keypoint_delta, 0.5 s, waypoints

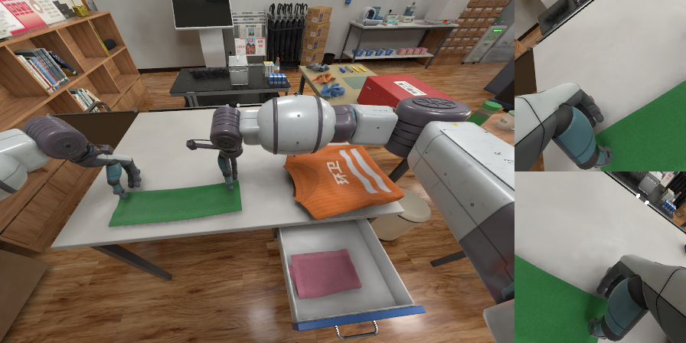R -101 506 400, 3 94 -35, -9 35 93, 53, tips 21 21 154, 30 94 154, 6 95 155. L -462 505 362, 3 93 -36, 9 -36 -93, 52, tips 22 -22 153, 30 -94 154, 6 -94 155. Base. Head -6 49. Camera 1349, 0 75 66, 100 0 0

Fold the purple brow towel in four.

R524415539490527543496499550t500500500i500501500m500500500 L513424529485526537501499554t500500500i500499500 B500500500 E500500
